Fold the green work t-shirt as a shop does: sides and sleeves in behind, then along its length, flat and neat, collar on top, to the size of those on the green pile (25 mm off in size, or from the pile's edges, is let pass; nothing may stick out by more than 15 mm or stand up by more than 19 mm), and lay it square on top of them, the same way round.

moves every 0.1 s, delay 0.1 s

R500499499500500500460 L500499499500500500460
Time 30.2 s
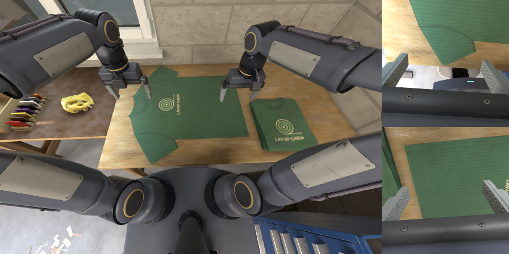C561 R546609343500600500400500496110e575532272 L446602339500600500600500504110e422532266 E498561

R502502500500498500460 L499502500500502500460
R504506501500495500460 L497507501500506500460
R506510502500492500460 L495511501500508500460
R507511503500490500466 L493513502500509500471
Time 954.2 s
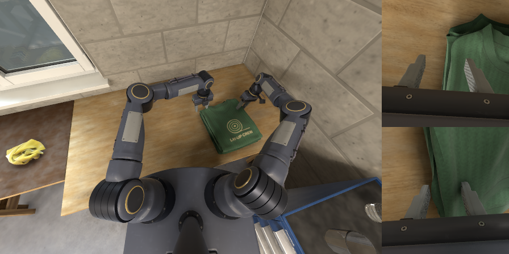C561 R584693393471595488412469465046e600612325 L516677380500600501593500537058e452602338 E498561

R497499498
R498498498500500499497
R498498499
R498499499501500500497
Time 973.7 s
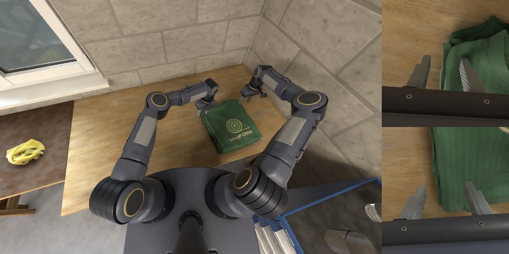C561 R586680394489599495408488463058e602598322 L518691380487599495592514537044e466612336 E498561

R502510492496500509500
R501509494497500508500
R500511496498500505500
R499513498
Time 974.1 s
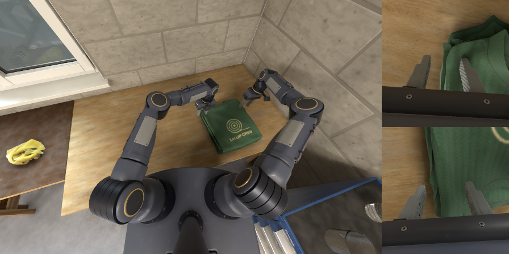C561 R587685390472595489411470464058e603606321 L518691380487599495592514537044e466612336 E498561

R498514499
R499513499
R499509499
R500505499
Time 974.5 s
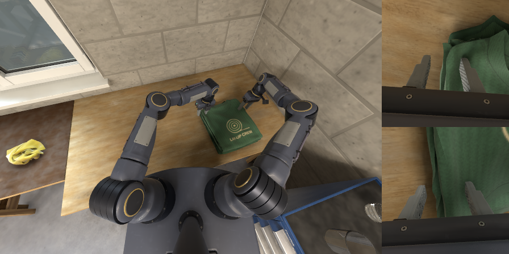C561 R587691390471595488412469465058e603610322 L518691380487599495592514537044e466612336 E498561

R499502499
hold
hold
hold
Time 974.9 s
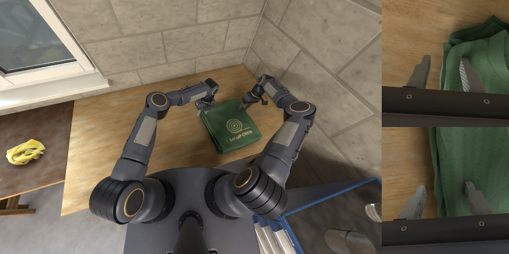C561 R587693390471595488412469465058e602611323 L518691380487599495592514537044e466612336 E498561

hold
R499499499500500500497
R498498498
hold
R498498498
hold
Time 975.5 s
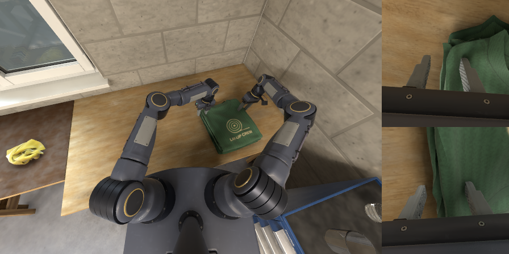C561 R587693390471595488412469465055e602611323 L518691380487599495592514537044e466612336 E498561

R498499499500500500497
R498499498
R497499498500500500497
hold
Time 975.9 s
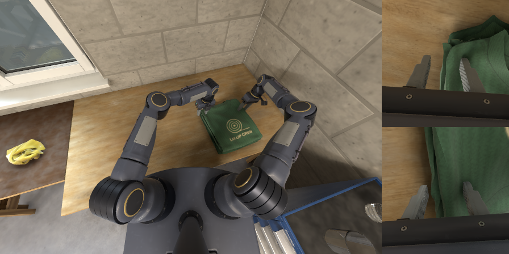C561 R586693390471595488412469465049e602610322 L518691380487599495592514537044e466612336 E498561

R498498499501500500497
R498498498
R498498498500500500497
hold
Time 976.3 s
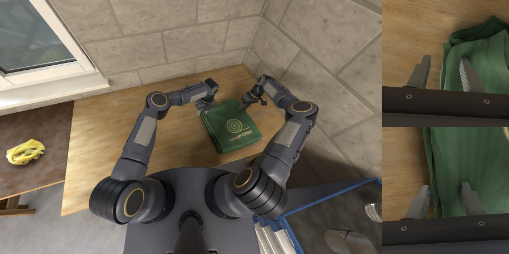C561 R585693389471595489412469465043e603610322 L518691380487599495592514537044e466612336 E498561

R497499498500500500497
hold
R498499498500500499497
hold
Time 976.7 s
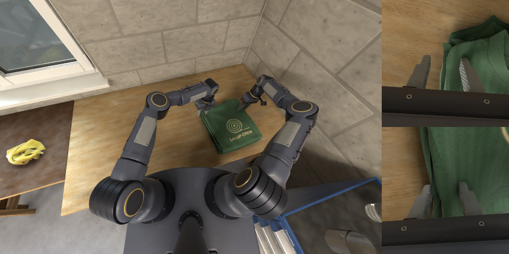C561 R585693389471595488412469465037e603610322 L518691380487599495592514537044e466612336 E498561

R498498499500500500497
R498498499
R497499498500500500497
R497499498
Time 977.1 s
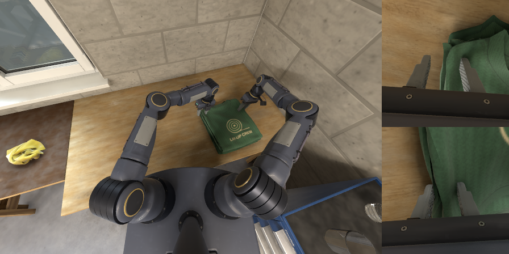C561 R584693389471595488412469465034e603609322 L518691380487599495592514537044e466612336 E498561

R498499498500500500497
R498498498
R498498498500500500497
hold
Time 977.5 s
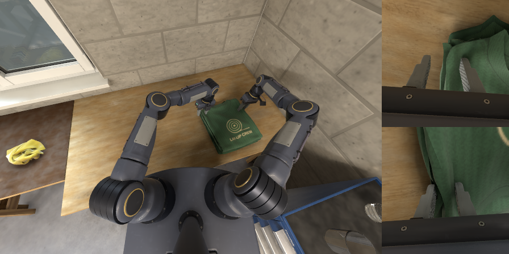C561 R584693389471595488412469465028e603609322 L518691380487599495592514537044e466612336 E498561

R497499499500500500497
hold
R497499498500500500497
hold
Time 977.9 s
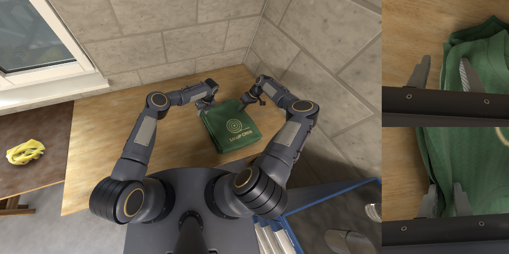C561 R583692389471595488412469465020e603609322 L518691380487599495592514537044e466612336 E498561

R498498498501500500497
hold
R498499498500500500497
R498499498
